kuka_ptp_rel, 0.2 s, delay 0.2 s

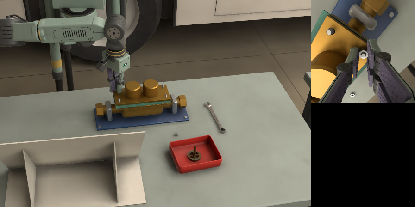R joints 42 112 -67 123 -59 96 131, 540 161 121, 0 1 -100, -69 -72 0, 11. Torso joints 603. Base. Camera 1814 242 1130, -76 3 -65, 2 100 3

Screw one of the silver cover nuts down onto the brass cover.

PTP_REL {A1 -0.09, A2 0.37, A3 -0.32, A4 -0.25, A5 0.33, A6 -0.01, A7 1.11}
GRIP(26.4)
